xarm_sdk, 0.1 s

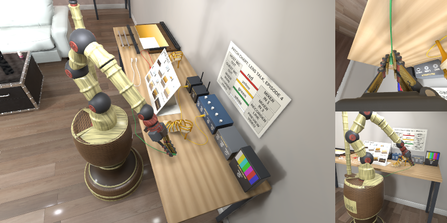R 435 -302 943, 49 -38 -78, 57 82 -4, 9. Base. Camera 300 -793 1854, 12 65 -75, 99 -9 8
arm.set_servo_cartesian([435.4, -301.5, 942.8, -177.3, 38.3, 146.9])
arm.set_gripper_position(59)
base.move(0.0, 0.0, 0.0)

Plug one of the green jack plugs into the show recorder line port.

arm.set_servo_cartesian([487.0, -303.6, 940.5, -169.5, 31.7, 162.8])
arm.set_gripper_position(0)
base.move(0.1, 0.0, 0.0)
